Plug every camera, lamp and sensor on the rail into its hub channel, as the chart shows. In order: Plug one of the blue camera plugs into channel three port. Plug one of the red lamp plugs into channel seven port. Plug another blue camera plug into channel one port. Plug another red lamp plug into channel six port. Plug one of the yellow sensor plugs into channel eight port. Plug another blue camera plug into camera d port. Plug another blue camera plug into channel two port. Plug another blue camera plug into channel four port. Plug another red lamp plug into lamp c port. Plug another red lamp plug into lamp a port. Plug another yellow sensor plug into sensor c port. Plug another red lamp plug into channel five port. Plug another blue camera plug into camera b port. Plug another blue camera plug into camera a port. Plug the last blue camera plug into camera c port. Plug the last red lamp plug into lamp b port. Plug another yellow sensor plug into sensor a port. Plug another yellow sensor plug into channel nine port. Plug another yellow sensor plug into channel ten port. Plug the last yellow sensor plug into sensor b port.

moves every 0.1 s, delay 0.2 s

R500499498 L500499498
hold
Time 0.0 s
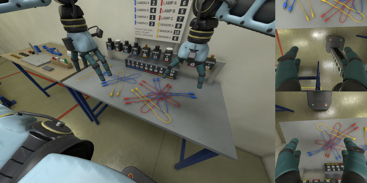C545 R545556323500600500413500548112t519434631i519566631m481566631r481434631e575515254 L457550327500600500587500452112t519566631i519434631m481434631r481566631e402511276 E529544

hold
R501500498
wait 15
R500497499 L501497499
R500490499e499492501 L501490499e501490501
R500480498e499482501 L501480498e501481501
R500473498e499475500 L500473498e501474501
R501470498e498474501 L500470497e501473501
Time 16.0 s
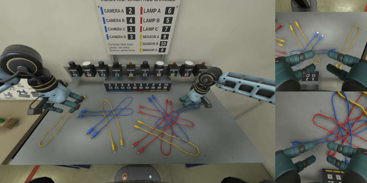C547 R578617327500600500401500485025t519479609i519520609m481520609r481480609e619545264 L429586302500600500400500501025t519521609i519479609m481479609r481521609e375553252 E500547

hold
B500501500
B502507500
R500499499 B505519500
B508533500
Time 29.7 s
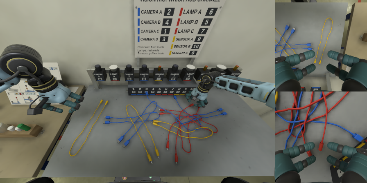C547 R597633343500600501436499577025t519479609i519521609m481521609r481480609e614550273 L429586301500600500400500501025t519521609i519479609m481479609r481521609e375553252 E500547

hold
hold
R497510498499504500500e495499506
R495522498499507500500e492504511
R495531498500507499500
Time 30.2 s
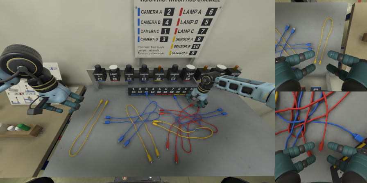C547 R597634342500600500437500578025t519479609i519521609m481521609r481480609e614551273 L429586302500600500400500501025t519521609i519479609m481479609r481521609e375553252 E500547

R496532498500506500500
R498525498
R499517498
R500508499
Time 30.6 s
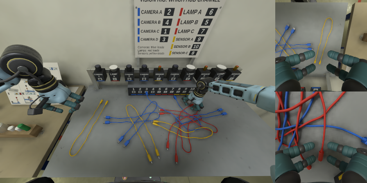C547 R595645342500600499444501583025t519479609i519521609m481521609r481480609e611554276 L429586301500600500400500501025t519521609i519479609m481479609r481521609e375553251 E500547

R499504499
hold
Rr500499500
hold
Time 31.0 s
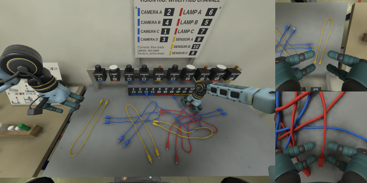C547 R595647342500600500444500583025t519479609i519520609m481520608r481480609e611555277 L429586302500600500400500501025t519521609i519479609m481479609r481521609e375553252 E500547

R500501499m500500501
hold
Rt500505501i500496501m500496501r500504501
hold
Rt500505500i500495500m500495500r500505500
Rt500505500i500495500m500495500r500505500
Rt500505500i500495500m500495500r500505500
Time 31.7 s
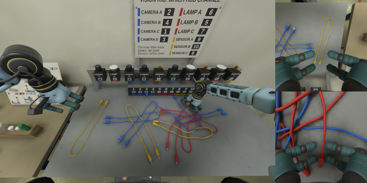C547 R595647342500600500444500583016t519484609i519516609m481516609r481483609e611555277 L429586302500600500400500501025t519521609i519479609m481479609r481521609e375553252 E500547

Rt500505500i500495500m500496500r500505500
Rt500505500i500495500m500501500r500499500
Rt500505500i500495500
Rt500505500i500495500m500501500
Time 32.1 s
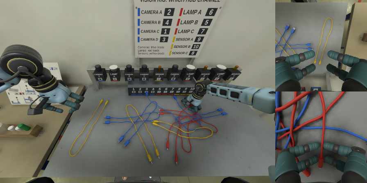C547 R595647342500600500444500583005t519490609i519511609m481513609r481487609e611555277 L429586302500600500400500501025t519521609i519479609m481479609r481521609e375553252 E500547

Rt500505500i500495500
Rt500502498i500496497m500496498r500504498
Rt500507494i500488491m500488493r500512493
Rt500511489i500482484m500482486r500518486
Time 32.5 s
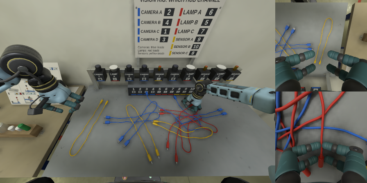C547 R595647342500600500444500583001t519493610i519510610m481514609r481486608e611555277 L429586302500600500400500501025t519521609i519479609m481479609r481521609e375553252 E500547

Rt500512489i500481483m500482485r500518485
hold
R500497499i500483485r500517486
R500492499
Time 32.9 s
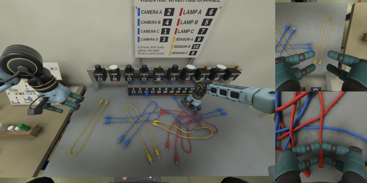C547 R595647342500600500444500583000t519493608i519507608m481512608r481489607e611555277 L429586302500600500400500501025t519521609i519479609m481479609r481521609e375553252 E500547

R500485499
R500480499
R500480499
R500482499
